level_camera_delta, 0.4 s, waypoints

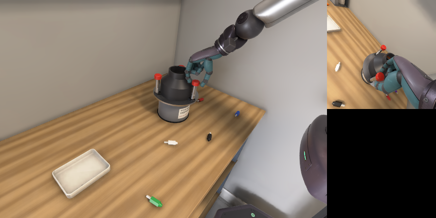R 144 288 586, 0 100 0, -90 0 44, 20, tips 15 22 125, 15 72 125, 7 43 74, -10 40 66, -22 39 59. Base. Camera 483, 5 58 81, 100 -8 0

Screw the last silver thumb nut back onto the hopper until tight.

R499499500499416500501t501499500i500500500m500501500r500500499l500500500
